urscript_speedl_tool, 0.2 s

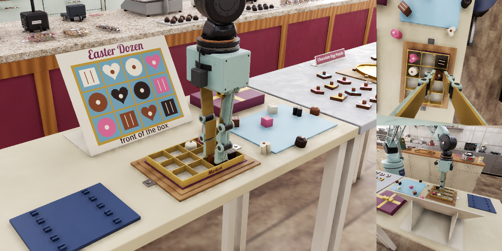R 62 450 827, 0 100 0, 62 0 -78, 26. Base. Camera 503, 0 42 91, 100 0 0

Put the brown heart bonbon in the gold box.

speedl(in_tool([0.000, 0.000, -0.010, 0.00, 0.00, 0.00]), a=5)
rq_move(212)
set_base([0.000, 0.000, 0.00])
